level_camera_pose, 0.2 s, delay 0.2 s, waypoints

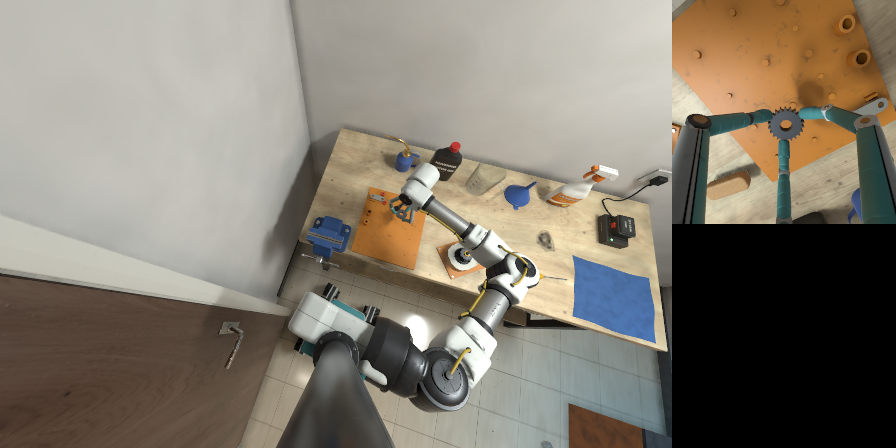R 276 1009 434, 0 100 0, -17 0 99, 40, tips 0 -23 198, 24 14 199, -24 14 199. Base. Camera 1096, 0 93 36, 100 0 0
R569752359500600500483500599040t500500500i500500500m500500500 B500500500

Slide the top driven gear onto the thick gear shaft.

R579742352500600500471500596025t500511497i483490495m517490495 B500501500
